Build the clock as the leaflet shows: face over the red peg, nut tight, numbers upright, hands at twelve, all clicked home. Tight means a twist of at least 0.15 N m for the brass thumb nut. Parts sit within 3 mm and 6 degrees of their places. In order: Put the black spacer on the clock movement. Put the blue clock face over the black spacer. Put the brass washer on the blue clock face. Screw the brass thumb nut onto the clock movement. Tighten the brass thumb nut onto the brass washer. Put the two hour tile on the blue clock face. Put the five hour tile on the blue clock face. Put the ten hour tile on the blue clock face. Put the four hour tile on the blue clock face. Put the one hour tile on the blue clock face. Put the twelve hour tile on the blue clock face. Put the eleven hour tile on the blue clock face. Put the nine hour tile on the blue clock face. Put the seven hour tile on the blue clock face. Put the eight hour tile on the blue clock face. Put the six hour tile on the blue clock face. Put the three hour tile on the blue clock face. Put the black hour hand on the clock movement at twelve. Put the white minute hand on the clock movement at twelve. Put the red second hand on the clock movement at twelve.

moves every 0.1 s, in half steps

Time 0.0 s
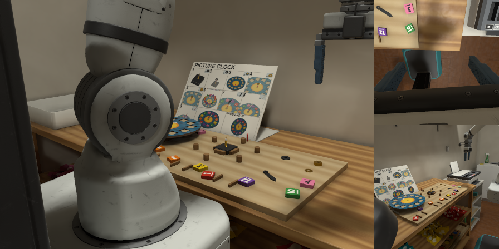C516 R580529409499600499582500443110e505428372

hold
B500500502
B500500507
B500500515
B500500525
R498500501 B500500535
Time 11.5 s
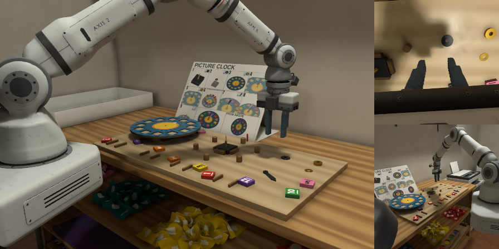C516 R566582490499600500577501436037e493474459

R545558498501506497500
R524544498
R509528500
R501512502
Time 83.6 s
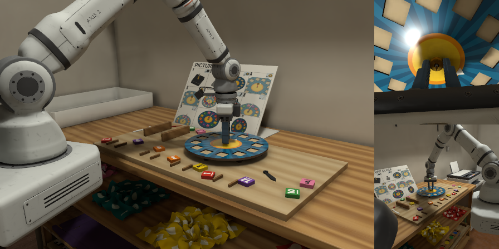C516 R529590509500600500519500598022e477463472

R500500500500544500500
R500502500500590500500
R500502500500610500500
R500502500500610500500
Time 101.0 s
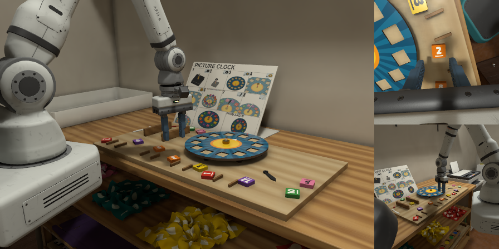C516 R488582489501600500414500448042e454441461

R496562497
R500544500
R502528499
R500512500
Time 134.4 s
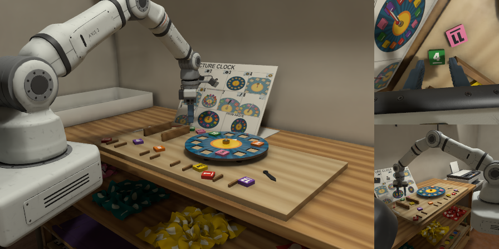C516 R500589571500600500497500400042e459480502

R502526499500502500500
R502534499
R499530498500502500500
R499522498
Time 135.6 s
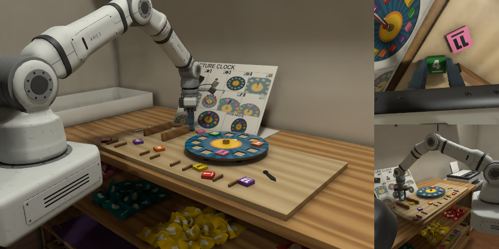C516 R500597570500600500495500400031e460484504

hold
hold
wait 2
R500476500
R503450496
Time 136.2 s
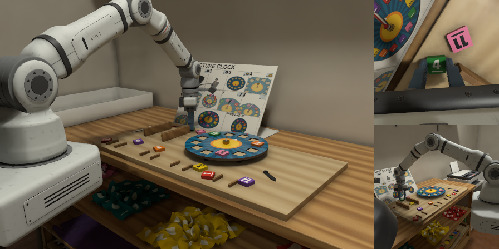C516 R500595570500600500495500400031e460483504

R507424480500494500500
R518416458500488500500
R533440423500478500500
R546478393498468501500
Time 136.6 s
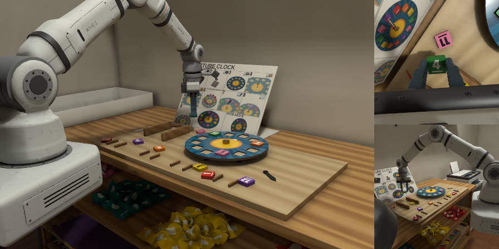C516 R504580562500600501504501400031e460471496

R555498379497464499500
R556500378499464498500
R554500377499464498500
R554500377498462501500
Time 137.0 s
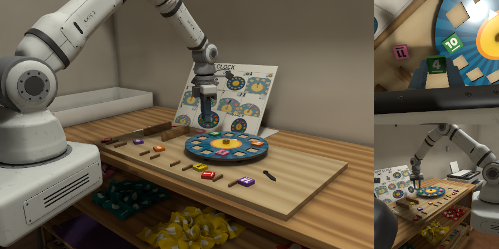C516 R515580536500600501530501405031e466462483

R555500379497462499500
R555500379499464498500
R554500377499464498500
R555500379498464501500
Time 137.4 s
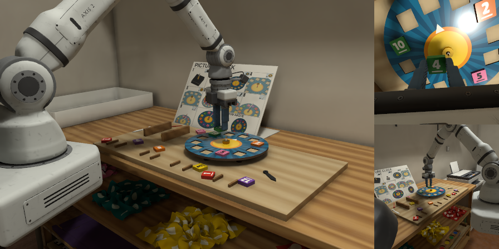C516 R527580510500600501555501416031e472457469

R552500387497466499500
R545502398497468499500
R533516423499476498500
R523530446500484500500
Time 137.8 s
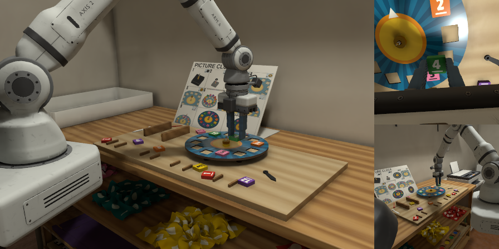C516 R536581489500600500572500431031e477455459

R512534473
R506526490
R502514499
hold
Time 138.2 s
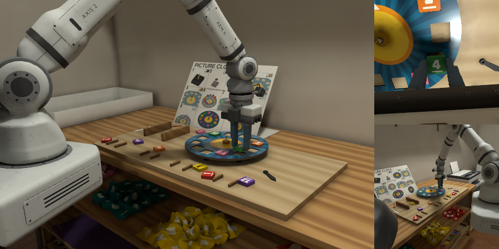C516 R537587485500600500574500433031e481458458

hold
hold
hold
R498506501500498500500
R496512502
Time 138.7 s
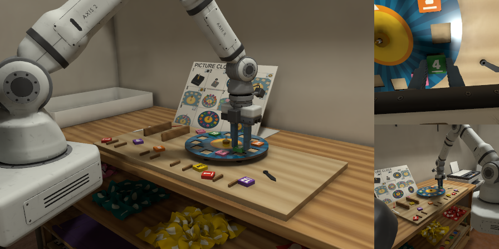C516 R537588485500600500575500434031e481459458

R498516501
R500514500
R500514500
R500514500
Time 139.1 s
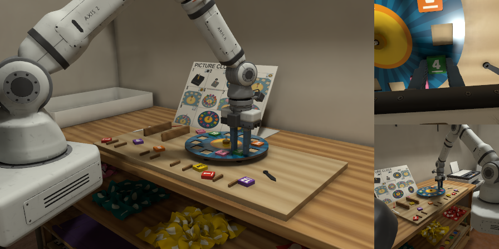C516 R537591486500600500575500434031e482460459

R500514500
R500520500
R500520500
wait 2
R500510500
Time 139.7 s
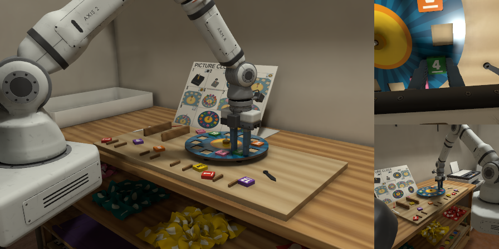C516 R537591486500600500575500434031e483461459

R500502500500500500511
R500500500
hold
hold
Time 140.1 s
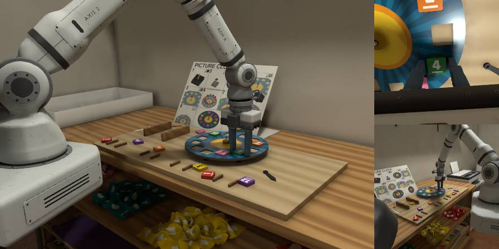C516 R537591486500600500575500434042e483461459

hold
hold
R499476498500502500500
R492452490500510500500
R467450465500540500500
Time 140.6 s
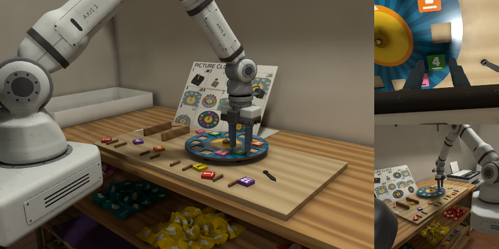C516 R537586485500600500573500431042e480458458

R442468436500574500500
R428486418500594500500
R424496416501600502500
R426502419501596502500
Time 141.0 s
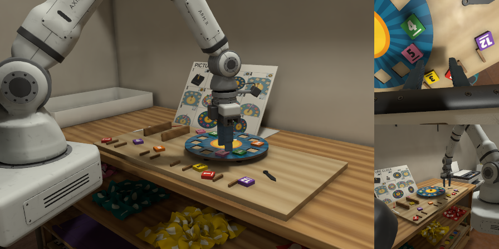C516 R523582470500600500519500402042e472447449

R435510426501588502500
R454530450498562501500
R476550472498534501500
R492550490
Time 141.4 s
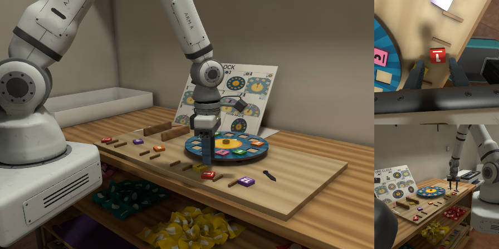C516 R513586459500600500475500403042e472446445

R498534496500504500500
R498516501
hold
R500500500
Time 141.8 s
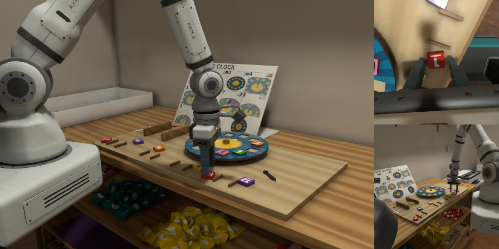C516 R512592458500600500471500404042e475449446

hold
hold
hold
R501510502
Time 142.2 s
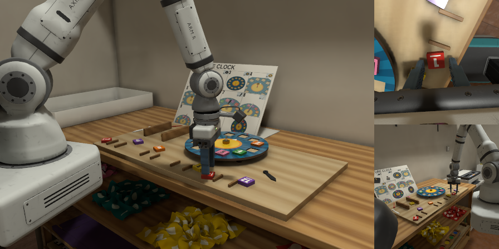C516 R512592458500600500471500404042e475448446

R501520502
R501522502
R501514502
R500506500
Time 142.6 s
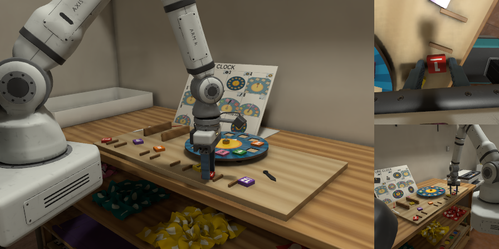C516 R512596459500600500471500404042e477451447

hold
hold
R500500500500500500479
hold
hold
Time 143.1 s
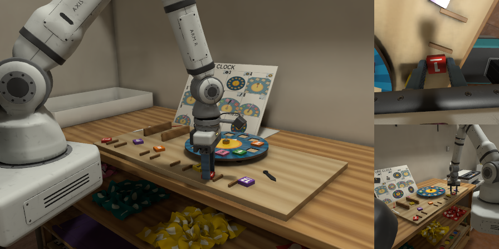C516 R512596459500600500471500404032e478451447

hold
hold
hold
R500478500
R502452504500502500500
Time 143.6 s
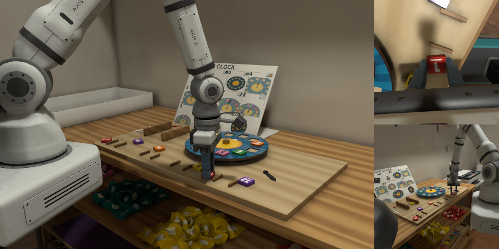C516 R513595459500600500471500404031e477450447

R510430518500516500500
R525426537501536502500
R544450565501564502500
R559482586501584502500
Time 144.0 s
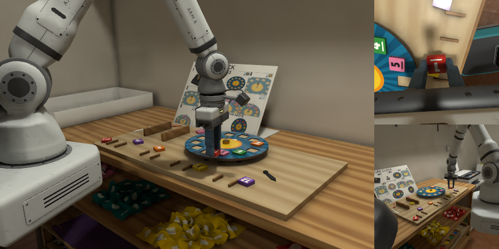C516 R518582466500600500447500415031e469445447

R565498599500594500500
R565500599502596499500
R564498597502596499500
R566500596502596499500
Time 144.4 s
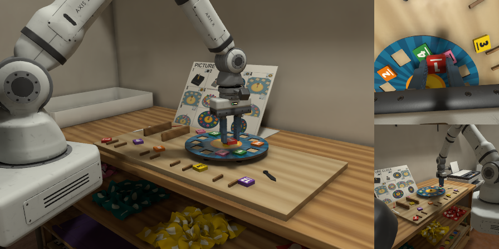C516 R531581487500600499405499468031e476453458

R566500596502594499500
R563500595502594499500
R560498588502588499500
R555502579502578499500
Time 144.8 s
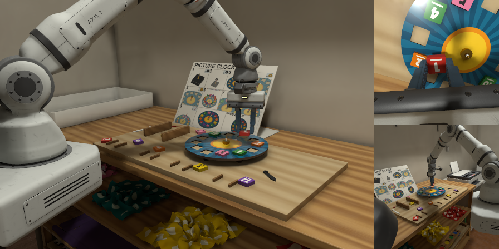C516 R545582507500600499406500535031e482465468

R543512563502562499500
R531524545502546499500
R516526525502526499500
R506522511500510500500
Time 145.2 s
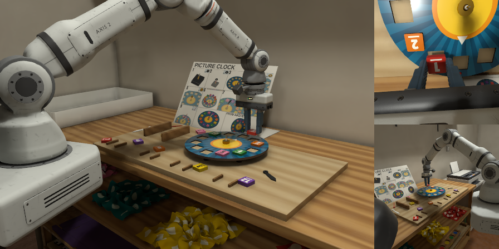C516 R552586517500600500424500565031e486476474

R501512502
hold
R501500497
hold
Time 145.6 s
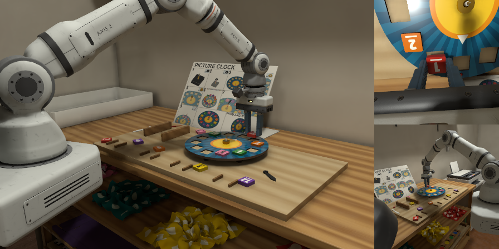C516 R552587517500600500424500565031e487477474

hold
hold
R500506500500502500500
R499514498
R499518498
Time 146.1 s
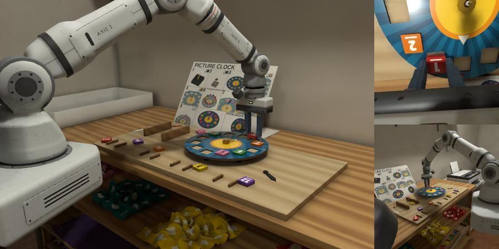C516 R552589517500600500425500566031e487478474

R502516499
R502514499
R500514500
R500514500
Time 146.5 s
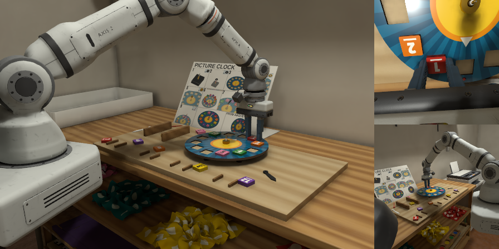C516 R553591517500600500425500566031e488479475

R500518500
R500520500
hold
hold
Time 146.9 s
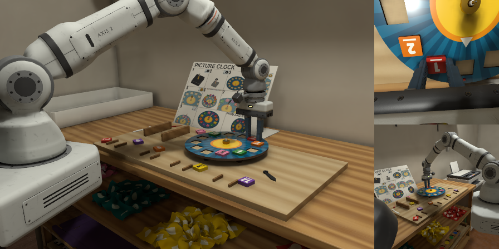C516 R552592517500600500425500566031e488480475

R500510500
R500502500500500500511
hold
R500500500
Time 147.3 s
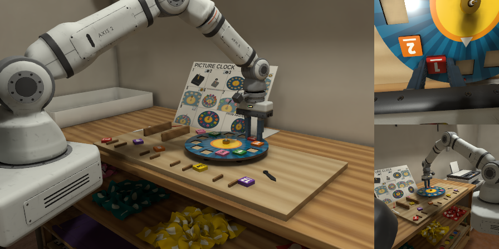C516 R552592517500600500425500566037e488479475

hold
hold
hold
R499476498
R497452490
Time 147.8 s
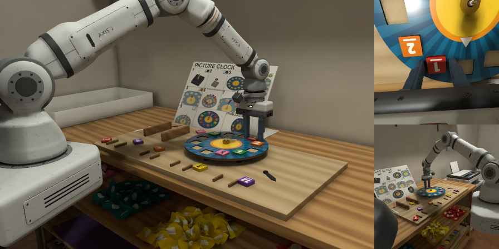C516 R552590517500600500425500566042e488478474

R490448453500502500500
R482460412500504500500
R477478383500506500500
R473492371500506500500
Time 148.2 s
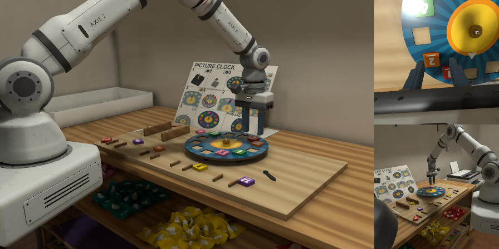C516 R549582501500600500427500568042e484466465

R473500367500506500500
R473500367498506501500
R473500367498506501500
R472500369498506501500
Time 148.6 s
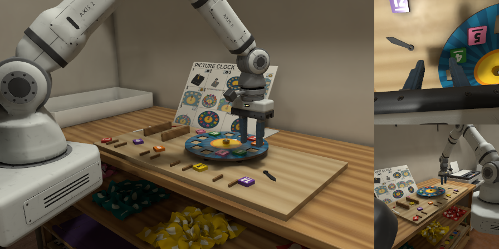C516 R543582473500600500430500571042e481456450

R473504376500506500500
R477512392500506500500
R485534426
R493552463
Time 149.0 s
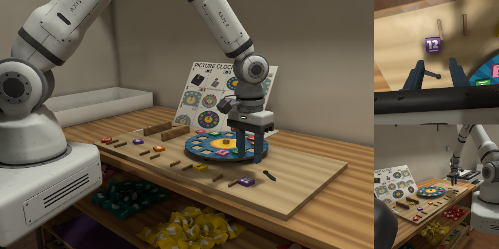C516 R538585451500600501433499574042e481452439

R499550489
R501532497
R500514500
hold
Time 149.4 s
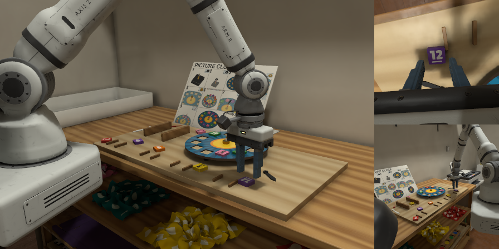C516 R538592449500600501433499574042e485456439

hold
hold
R499510498
R499520498
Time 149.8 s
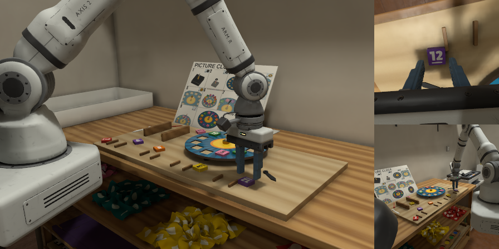C516 R538594449500600500433500574042e486457439

R497522499
R497514499
hold
hold
R500500500500500500479
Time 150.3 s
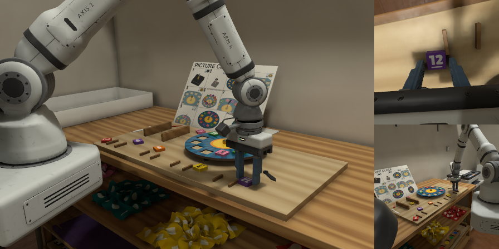C516 R537596449500600500433500574042e487459439

hold
hold
hold
hold
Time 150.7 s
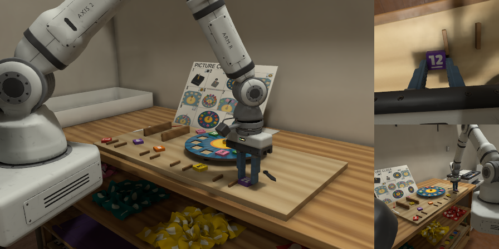C516 R537596449500600500433500574031e487459440

hold
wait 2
R500476500
R499450503500498500500
R501430518500478500500
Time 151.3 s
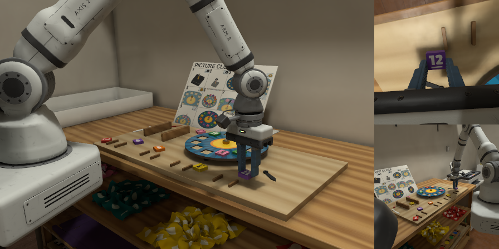C516 R537589449500600500431500572031e485456439

R502430538498454501500
R506454561498428501500
R507482576500410500500
R506500581500402500500
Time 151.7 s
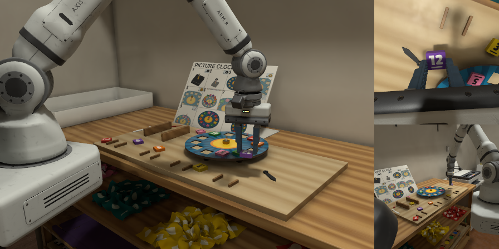C516 R539582463500600500403500525031e479452444

R507500583500402500500
R507500583500402500500
R507500583500402500500
R506500581500400500500
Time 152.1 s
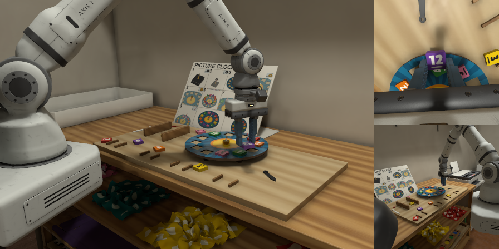C516 R540582480500600499411500454031e480455453

R506498581500400500500
R507500580500402500500
R508500582502402499500
R507500583500400500500
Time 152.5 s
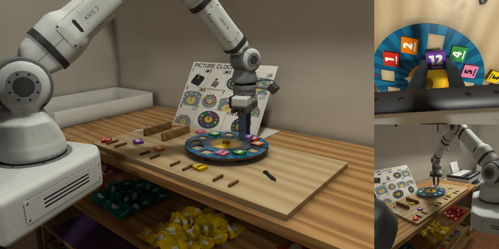C516 R542582497500600500464500407031e480460462

R506498581500400500500
R506500581500400500500
R507500580500402500500
R507498576500408500500
